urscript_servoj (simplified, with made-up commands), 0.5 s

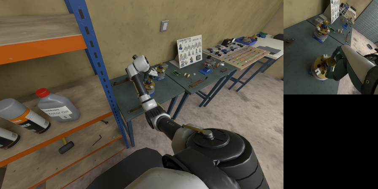R joints 41 11 84 -28 -107 73, 544 -406 146, 16 2 -99, 4 -100 -1, 18, tips 16 24 107, 17 69 108, 7 45 63, -10 43 56, -22 42 51. Torso joints 360. Base. Head -31 46. Camera 74 -46 611, 57 -36 -73, -52 -85 1
servoj([0.7080, 0.1867, 1.4668, -0.4885, -1.8686, 1.2661])
rq_move(207)
set_thumb([0.016, 0.024, 0.107])
set_index([0.017, 0.069, 0.108])
set_middle([0.007, 0.045, 0.063])
set_ring([-0.010, 0.043, 0.056])
set_little([-0.022, 0.042, 0.051])
set_torso([0.360])
set_base([0.000, 0.000, 0.0000])
set_head([-0.5489, 0.7978])

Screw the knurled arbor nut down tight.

servoj([0.6064, 0.3485, 1.6749, -0.0403, -1.7265, 0.5362])
rq_move(195)
set_thumb([0.016, 0.021, 0.107])
set_index([0.017, 0.073, 0.108])
set_middle([0.007, 0.043, 0.069])
set_ring([-0.010, 0.041, 0.060])
set_little([-0.022, 0.041, 0.054])
set_base([0.000, 0.000, -0.0001])
